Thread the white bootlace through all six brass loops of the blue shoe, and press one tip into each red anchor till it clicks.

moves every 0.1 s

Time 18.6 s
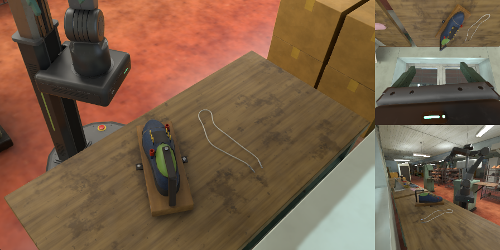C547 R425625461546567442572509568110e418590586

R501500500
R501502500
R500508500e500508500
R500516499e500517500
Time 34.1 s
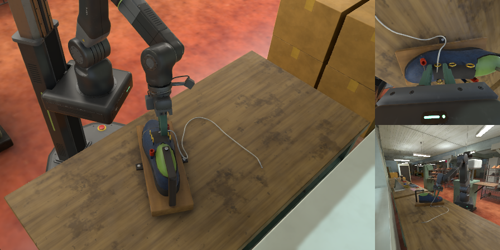C547 R488715438507595470520469407025e438609518

R498501499
hold
R499501500500500501475
hold
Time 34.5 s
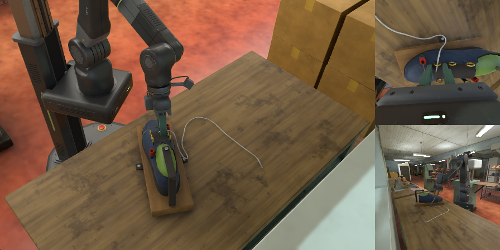C547 R488715438507595469520469407025e438609518

R499501500500500500500
hold
hold
hold
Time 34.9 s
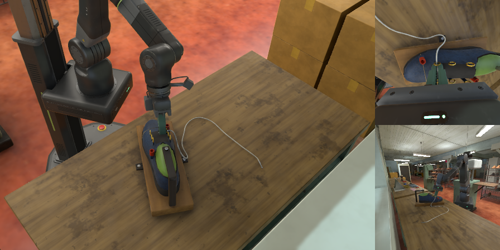C547 R488715437507595469520469407003e438609518

hold
hold
R496500499
R492499498
R489499498
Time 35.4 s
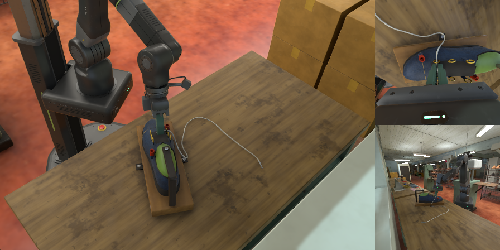C547 R486715437507595470520469407003e438609518

R490499498
R494500499
R498500500500500500510
R500500501500500500508
hold
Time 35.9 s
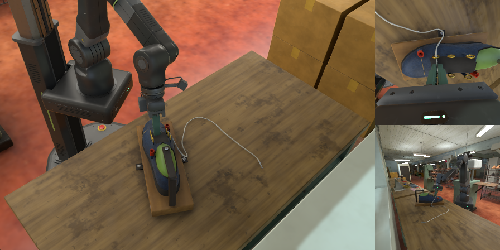C547 R484715436507595470520469407003e436609518

hold
hold
hold
hold
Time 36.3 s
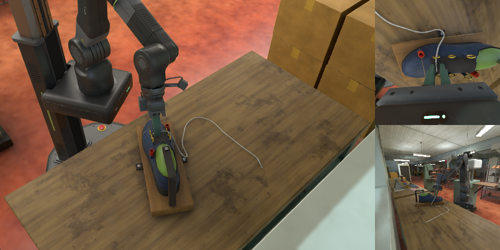C547 R484715436507595470520469407011e436609518

R505500501
R509500502
R510501502
R508501502
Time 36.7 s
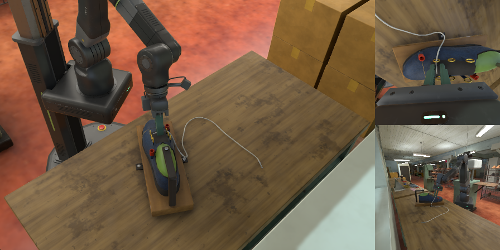C547 R486715437506595469520469407011e438609518

R506501501
R503502500
R501502500500500500489
hold
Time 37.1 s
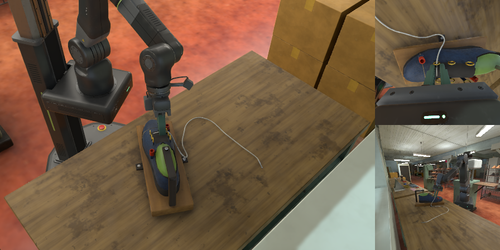C547 R487715437506595469520468407011e438609517

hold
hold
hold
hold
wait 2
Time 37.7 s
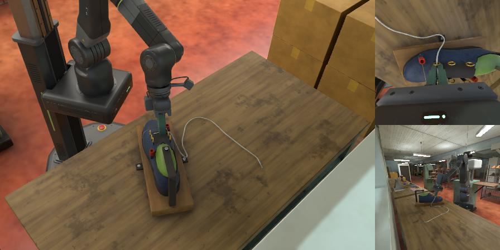C547 R488715437506595469520468407003e439609517

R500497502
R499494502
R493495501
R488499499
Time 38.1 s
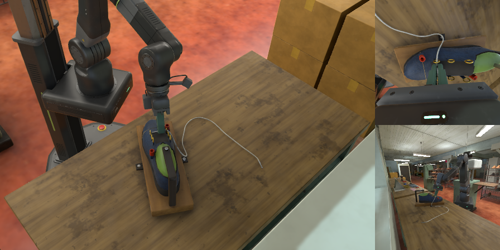C547 R486714437506595469520469407003e437609518

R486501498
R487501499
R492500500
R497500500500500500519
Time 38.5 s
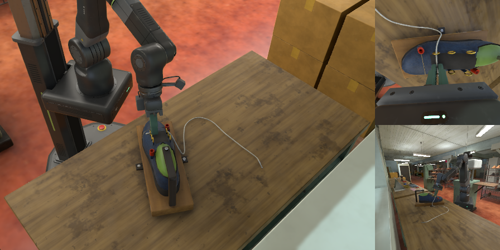C547 R482714436507595469520469407005e435608519

hold
hold
R500499501
hold
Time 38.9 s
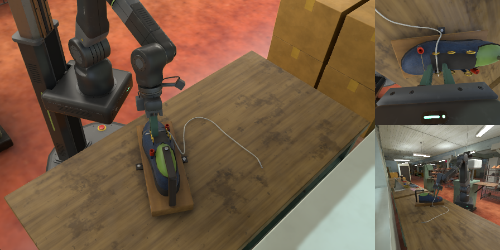C547 R482714436507595470520469407023e435608518

hold
R499500501
R493500500
R487501498
R485502497
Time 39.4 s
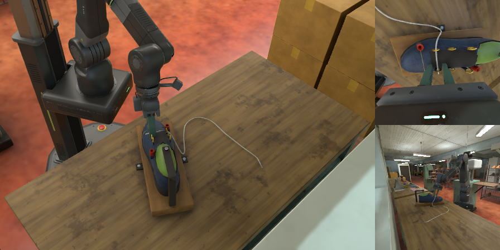C547 R479715436507595470520469407023e434608519

R487502497
R493501499
R497500501
hold
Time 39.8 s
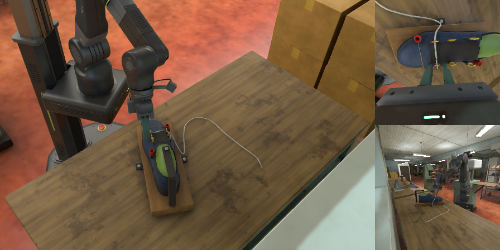C547 R475716435507595470520469407023e433608518

hold
R500500501500500500477
hold
hold
R500499500
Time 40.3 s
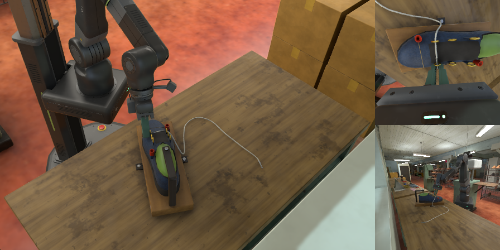C547 R475716435507595470520469407004e433608518

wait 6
R500500501
hold
hold
hold
R490499499
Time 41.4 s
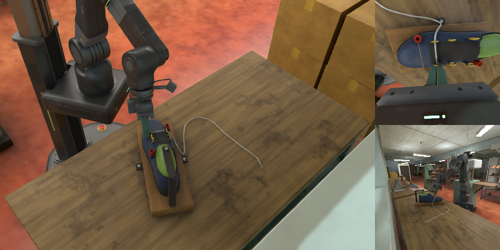C547 R475716434507595470520469407003e433608518

R477499497
R465504495503500501500
R458511493507500502500
R455518492511500502500
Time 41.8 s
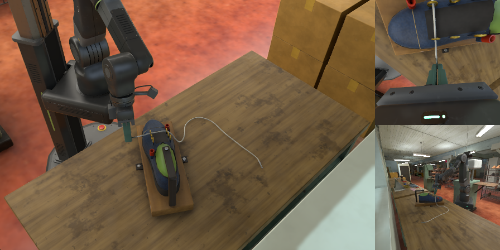C547 R459719431505597477521476405003e430608516

R454521493513500502500
R457524494513500503500
R464524495512500503500
R488523499509500502500
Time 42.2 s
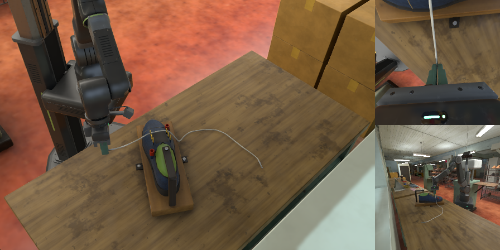C547 R443730428502600495521495402003e430612503

R512520504506500502500
R519516505503500501500
R514512503501500500500
R506507502
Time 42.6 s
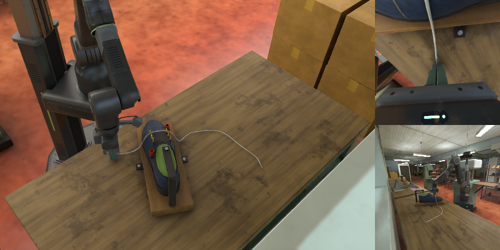C547 R449736429500600500522500402003e435615497

R502502501500500500511
R500499501
hold
hold
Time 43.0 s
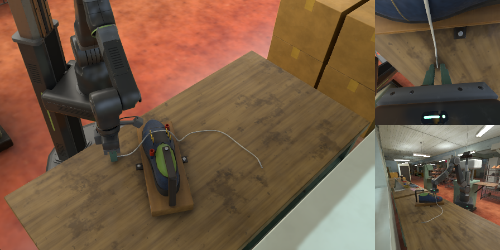C547 R449737429500600500522500402014e435615496

hold
hold
R501499501
R509500502
R517500504
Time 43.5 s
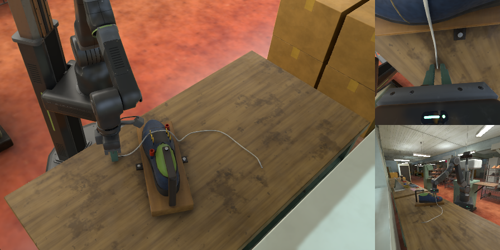C547 R451737429500600500522500402014e436615496

R519500505
R517499504
R510499503
hold
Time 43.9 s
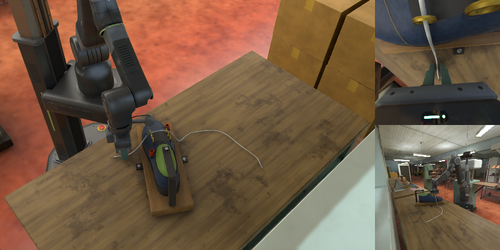C547 R458737431500600500522500402014e439616497

hold
hold
R499500501
R499501500500500500486
hold
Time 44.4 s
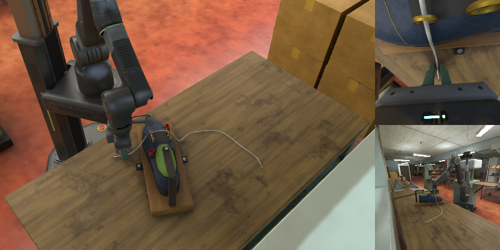C547 R458737431500600500522500402014e439616497

hold
hold
hold
hold
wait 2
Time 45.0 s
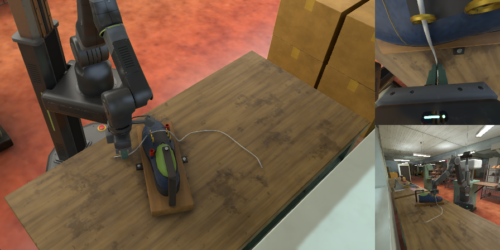C547 R458737431500600500522500402003e439616497

R500493502499507499500
R500485502497515499500
R500482501495526498500
R500482500494537497500
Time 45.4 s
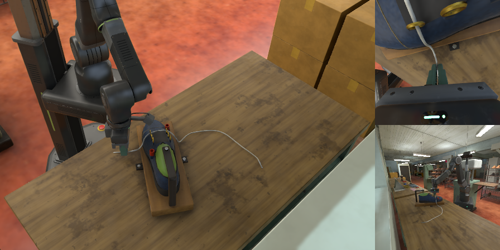C547 R458732431501600496499496400003e437614501

R501484500494542496500
R502485500494543494500
R502486500493543493500
R502486499493543492500
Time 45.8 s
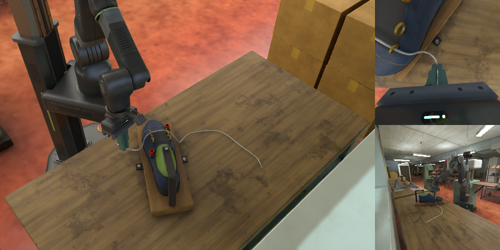C547 R458726430504599485439490422003e433610508

R504487499494543490500
R504488498495542489500
R504489498495542488500
R504489498494542487500
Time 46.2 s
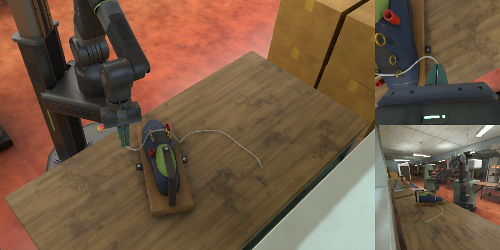C547 R460721429506596474403499475003e431608514

R505488498495542486500
R505489498495541484500
R505489497495541483500
R505488497495541482500
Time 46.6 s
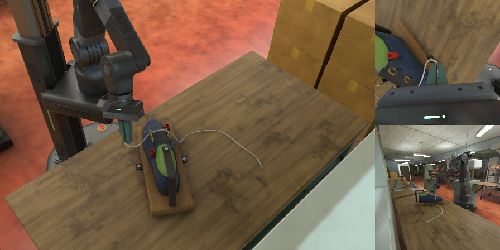C547 R462716428508592463409523536003e429607519

R506487497496540481500
R507487497496539479500
R508487496496538479500
R509488496496535480500
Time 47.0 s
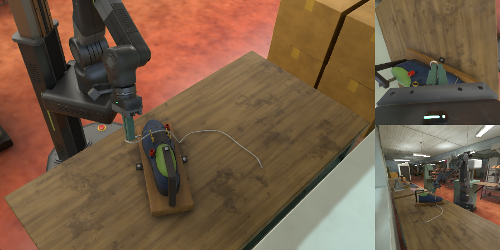C547 R465710426510587453455547576003e427606522

R511495498497524485500
R511502501498513491500
R507503501
R502501501500501499500
